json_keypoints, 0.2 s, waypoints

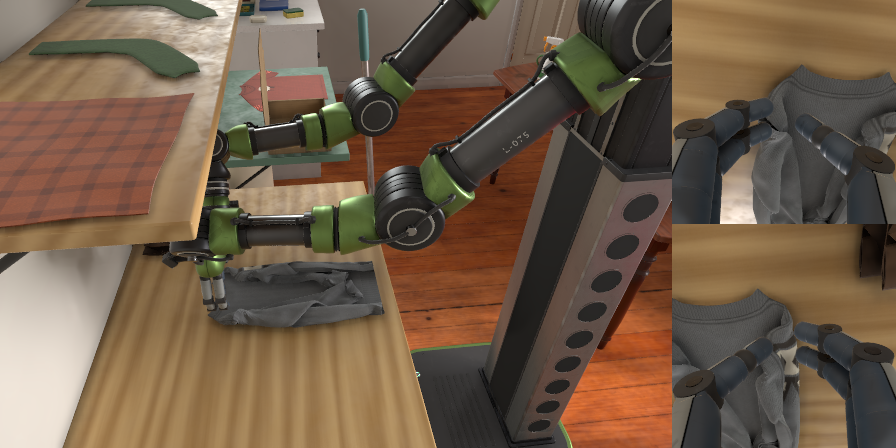R 669 -71 71, 0 1 -100, 0 -100 -1, 18, tips 0 -18 145, 12 17 147, -12 17 147. L 669 68 72, 0 0 -100, 0 -100 0, 18, tips 0 18 145, 12 -17 147, -12 -17 147. Base. Camera 503 767 784, -8 -78 -61, -99 11 -1
{"right": {"points": [668.3, -72.0, 191.3, 668.8, -52.4, 71.4, 668.7, -90.3, 71.2], "thumb": [0.0, -18.0, 145.5], "index": [11.5, 17.0, 146.7], "middle": [-11.5, 16.9, 146.8]}, "left": {"points": [669.2, 68.0, 191.6, 668.8, 49.3, 71.5, 668.8, 87.5, 71.6], "thumb": [0.0, 18.2, 145.5], "index": [11.5, -17.2, 146.7], "middle": [-11.5, -17.1, 146.6]}, "base": [0.0, 0.0, 0.000]}

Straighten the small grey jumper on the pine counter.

{"right": {"points": [668.1, -72.0, 191.2, 669.0, -52.4, 71.3, 668.8, -90.3, 71.1], "thumb": [0.0, -17.6, 145.5], "index": [11.5, 16.7, 146.9], "middle": [-11.5, 16.7, 147.0]}, "left": {"points": [669.7, 68.0, 191.5, 669.2, 49.4, 71.4, 669.2, 87.6, 71.5], "thumb": [0.0, 18.8, 145.1], "index": [11.5, -17.3, 146.6], "middle": [-11.5, -17.7, 146.8]}}
